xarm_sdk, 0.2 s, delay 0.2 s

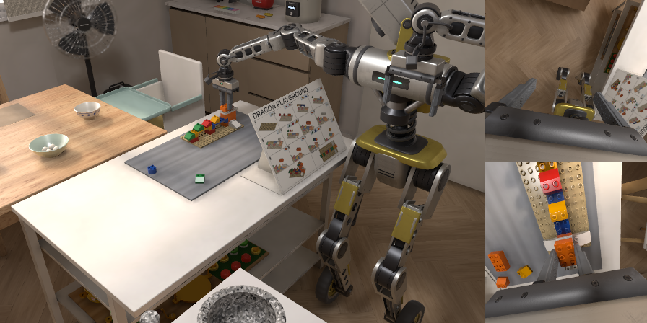R 76 -723 104, 0 0 -100, 0 -100 0, 30. L 308 147 446, 0 0 -100, 0 -100 0, 110. Base. Camera 1360 556 924, -63 -58 -52, -67 74 -1
right.set_servo_cartesian([75.8, -723.5, 104.4, -179.9, 0.0, -0.2])
right.set_gripper_position(234)
left.set_servo_cartesian([308.5, 146.6, 445.6, 179.9, 0.0, 0.0])
left.set_gripper_position(850)
base.move(0.0, 0.0, 0.0)

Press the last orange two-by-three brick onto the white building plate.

right.set_servo_cartesian([76.1, -723.2, 99.9, -179.9, 0.0, -0.7])
right.set_gripper_position(0)
left.set_servo_cartesian([308.5, 146.6, 445.6, 180.0, 0.0, 0.0])
